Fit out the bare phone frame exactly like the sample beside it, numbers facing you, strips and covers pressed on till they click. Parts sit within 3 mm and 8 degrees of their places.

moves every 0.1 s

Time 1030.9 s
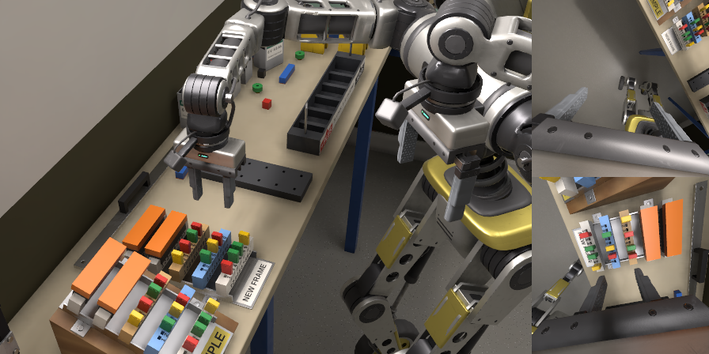C540 R485681456500600500407500537064e506628526 L558628400500600500470500595110e623590375

R517485501500500499540e501487505
R509492500501500499537e501494501
hold
R501500500500500500500
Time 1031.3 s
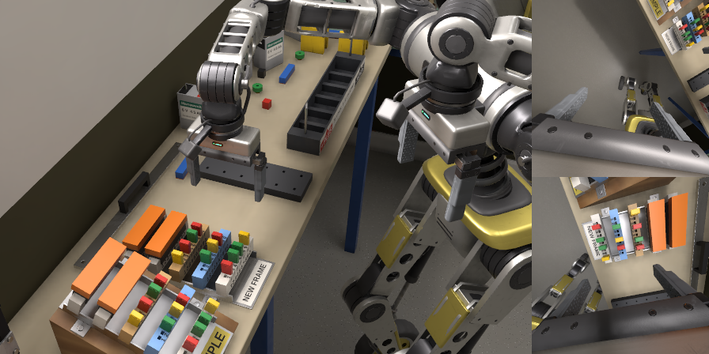C540 R490677457500600501407500537110e507625526 L558628400500600500470500595110e623590375

hold
hold
hold
hold
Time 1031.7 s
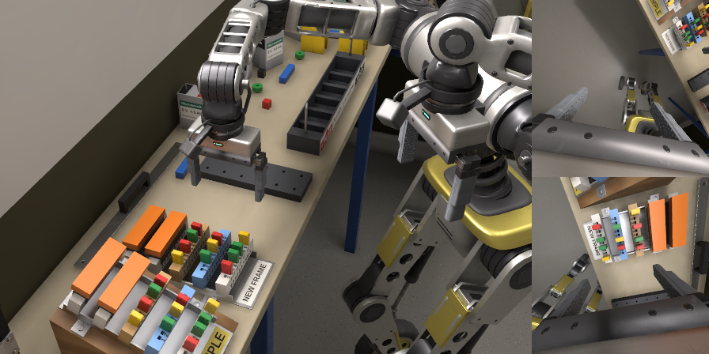C540 R490677457500600500407500537110e507625527 L558628400500600500470500595110e623590375

hold
hold
hold
hold
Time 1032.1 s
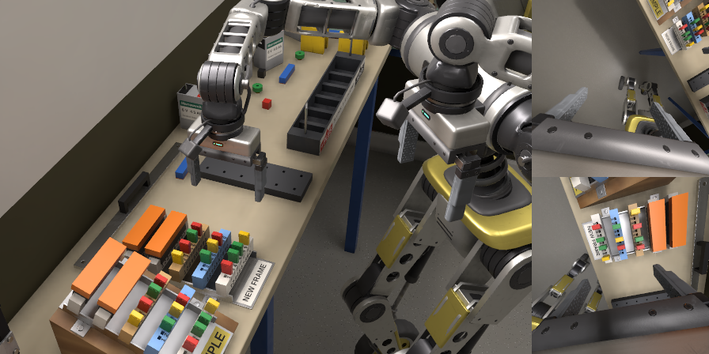C540 R490677457500600500407500537110e507625527 L558628400500600500470500595110e623590375

hold
hold
hold
hold
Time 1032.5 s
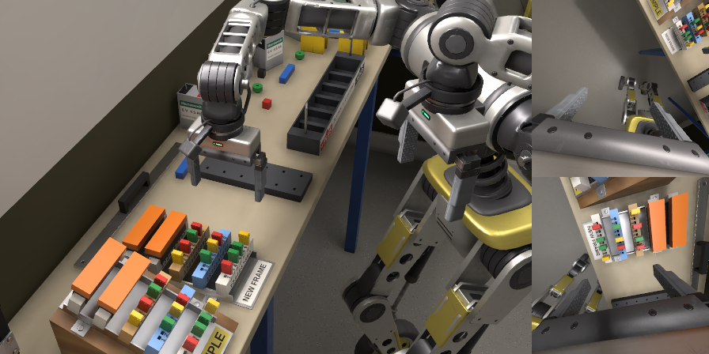C540 R490677457500600500407500537110e507625527 L558628400500600500470500595110e623590375

done
